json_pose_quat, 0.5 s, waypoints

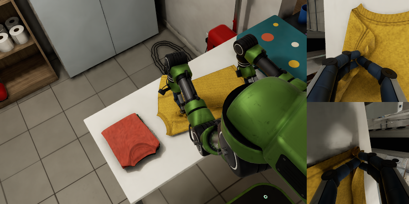R 426 -190 28, -73 12 -67, -65 14 74, 0, tips 0 -4 145, 12 9 146, -12 7 146. L 535 111 47, -58 9 -81, 82 3 -58, 0, tips 0 6 144, 12 -4 145, -12 -4 145. Base. Camera -92 488 1136, 55 -22 -81, -51 -85 -12
{"right": {"position": [0.426, -0.190, 0.028], "rotation": [0.270, 0.578, -0.707, -0.305], "gripper": 0.000, "thumb": [0.000, -0.004, 0.145], "index": [0.012, 0.009, 0.146], "middle": [-0.012, 0.007, 0.146]}, "left": {"position": [0.535, 0.111, 0.047], "rotation": [0.250, -0.672, -0.674, 0.179], "gripper": 0.000, "thumb": [0.000, 0.006, 0.144], "index": [0.012, -0.004, 0.145], "middle": [-0.012, -0.004, 0.145]}, "base": [0.000, 0.000, 0.000]}

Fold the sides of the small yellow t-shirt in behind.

{"right": {"thumb": [0.000, 0.024, 0.126], "index": [0.012, -0.014, 0.135], "middle": [-0.012, -0.016, 0.134]}, "left": {"position": [0.486, 0.119, 0.088], "rotation": [0.162, -0.692, -0.694, 0.114], "thumb": [0.000, -0.020, 0.127], "index": [0.012, 0.018, 0.133], "middle": [-0.012, 0.017, 0.133]}}
